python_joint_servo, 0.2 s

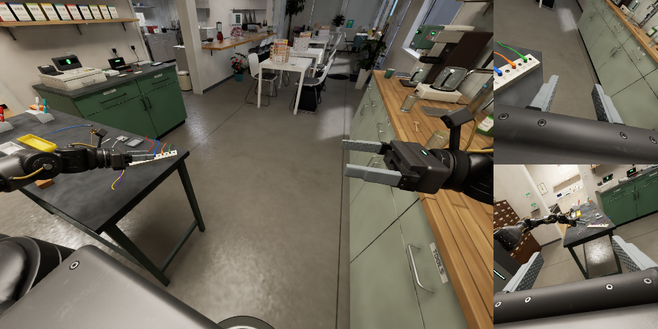R joints 61 35 -31 121 -53 19 -84, 455 -43 339, -4 99 -10, 98 2 -18, 110. L joints 101 107 -114 100 -16 27 -94, 454 605 134, 83 -40 -39, -32 -92 24, 55. Torso joints 649. Head 24 41. Camera 127 35 552, 69 31 -66, 41 -91 0
right.servo_j([1.061, 0.615, -0.532, 2.105, -0.934, 0.323, -1.460])
right.gripper.move(0.110)
left.servo_j([1.761, 1.867, -1.986, 1.750, -0.284, 0.466, -1.636])
left.gripper.move(0.055)
torso.move(0.649)
head.move(0.420, 0.721)

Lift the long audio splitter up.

right.servo_j([1.060, 0.616, -0.532, 2.104, -0.933, 0.325, -1.461])
left.servo_j([1.778, 1.720, -2.163, 1.510, -0.110, 0.631, -1.620])
